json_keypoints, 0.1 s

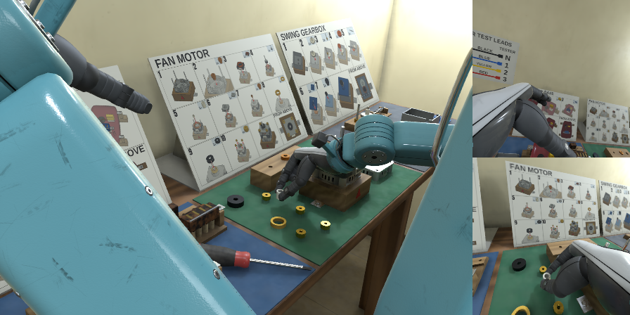R 473 -102 36, 34 46 -82, 80 -60 0, 2, tips 15 34 124, 16 58 126, 7 44 66. L 357 352 373, 32 -80 -50, -95 -30 -13, 96, tips 15 12 123, 21 -106 124, 4 -106 125. Base. Camera 6 528 484, 62 -65 -43, -72 -69 2
{"right": {"points": [431.7, -157.2, 134.1, 464.2, -95.7, 35.7, 481.7, -108.8, 35.7], "thumb": [15.0, 34.2, 124.0], "index": [16.5, 58.0, 125.6], "middle": [6.7, 44.1, 66.2]}, "left": {"points": [318.6, 448.1, 432.5, 302.4, 334.2, 365.2, 412.1, 368.9, 379.9], "thumb": [15.1, 11.9, 123.1], "index": [21.2, -105.6, 124.3], "middle": [4.1, -106.1, 125.3]}, "base": [0.0, 0.0, 0.000]}

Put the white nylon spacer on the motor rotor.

{"right": {"points": [437.9, -180.9, 175.1, 458.8, -114.7, 76.7, 476.9, -123.4, 76.8], "thumb": [16.2, 44.0, 121.0], "index": [17.1, 47.5, 121.3], "middle": [6.7, 44.1, 63.2]}, "left": {"points": [318.6, 447.9, 432.5, 302.3, 334.0, 365.1, 412.0, 368.7, 379.8]}, "base": [0.0, -0.2, 0.000]}
